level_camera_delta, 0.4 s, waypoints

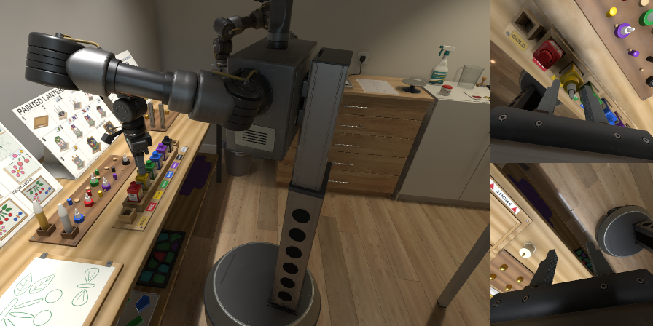R -88 494 1443, 0 100 0, 86 0 -51, 50. L -318 556 817, 0 100 0, -49 0 87, 38. Base. Camera 668, 3 54 84, 100 -5 0

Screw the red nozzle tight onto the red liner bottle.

R500500500500500500500 L471463489500398500503 B500500500
